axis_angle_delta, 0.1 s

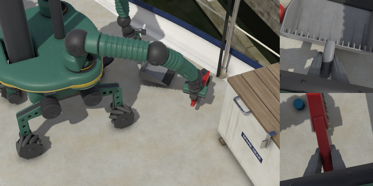R 601 -270 89, 24 24 -94, 71 -71 0, 22. L 468 123 73, 24 -24 -94, -71 -71 0, 22. Base. Camera -257 -1543 1736, 27 63 -73, 92 -40 0

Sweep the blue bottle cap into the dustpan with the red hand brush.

right position: 0.0 0.0 0.0; rotation: 0.70 -0.71 -0.05 0.5; gripper: 0.0
left position: 0.1 0.0 -0.1; rotation: -0.67 -0.74 0.00 0.4; gripper: 0.0
base: 0.0 0.0 0.0
